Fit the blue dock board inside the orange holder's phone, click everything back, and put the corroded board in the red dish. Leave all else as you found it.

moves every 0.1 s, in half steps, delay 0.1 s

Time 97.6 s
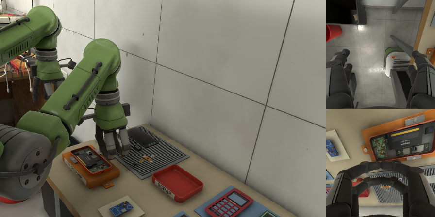C523 R480602404513599496450511586000t518494631i518506631m482505630r482494630e449562335 L420594454500600500568500426126t518574647i518426647m482426647r482574647e381550390

R597508576508480497500
R599508576508482497500
R599508576509482495500
R592512569509482495500
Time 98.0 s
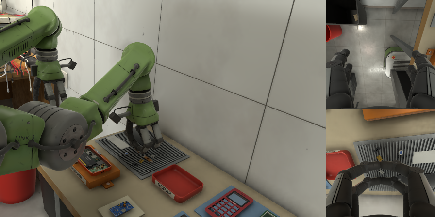C523 R500605421515599500439509579000t518494631i518506631m482505630r482494630e459558349 L420594455500600500568500426126t518574647i518426647m482426647r482574647e381550390

R563526546508486497500
R531538521
R508532506
R502514499
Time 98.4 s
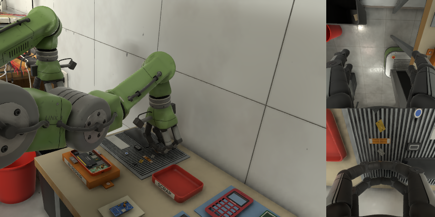C523 R512611429515599504433507574000t518494631i518506631m482505630r482494630e467554358 L420594455500600500568500426126t518574647i518426647m482426647r482574647e381550390

R499504498
hold
hold
Rt500506496i500492495m500493495r500508496
Rt500502498i500497498m500498498r500502499
